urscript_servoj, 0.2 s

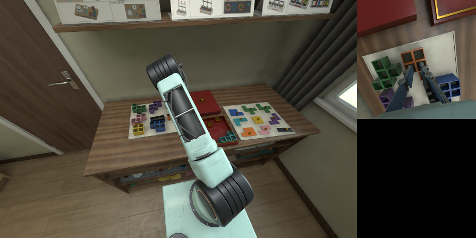R joints -21 58 -28 77 30 52 75, 627 46 73, 1 0 -100, -100 -1 -1, 22. Torso joints 381. Base. Camera -4 121 733, 63 -12 -77, -18 -98 0
servoj([-0.3641, 1.0038, -0.4809, 1.3498, 0.5239, 0.9073, 1.3108])
rq_move(214)
set_torso([0.381])
set_base([0.000, 0.000, 0.0000])

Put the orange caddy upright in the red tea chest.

servoj([-0.3591, 1.0213, -0.4735, 1.3487, 0.5298, 0.8891, 1.3073])
set_base([0.000, 0.000, -0.0001])
